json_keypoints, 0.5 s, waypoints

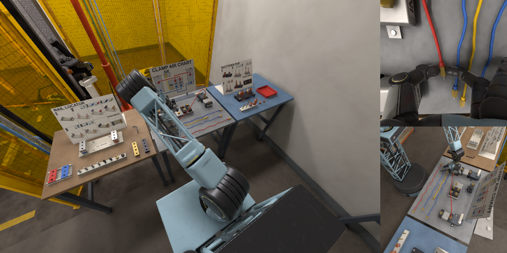R 773 -67 7, -4 -10 -99, -100 8 3, 11, tips 0 -20 159, 30 125 157, 0 14 161, -30 125 157. Camera 7 166 927, 56 -31 -77, -49 -87 0
{"arm": {"points": [778.3, -55.9, 126.5, 788.7, -68.7, 6.6, 757.7, -66.2, 7.7], "thumb": [0.0, -20.2, 158.7], "index": [30.3, 124.6, 157.0], "middle": [0.0, 14.1, 161.0], "ring": [-30.3, 124.9, 156.6]}}

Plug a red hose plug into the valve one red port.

{"arm": {"points": [779.0, -55.8, 144.4, 783.9, -68.4, 24.7, 764.0, -66.8, 25.4], "thumb": [0.0, -16.3, 156.6], "index": [30.3, 120.9, 160.6], "middle": [0.0, 7.2, 157.8], "ring": [-30.3, 117.9, 162.4]}}
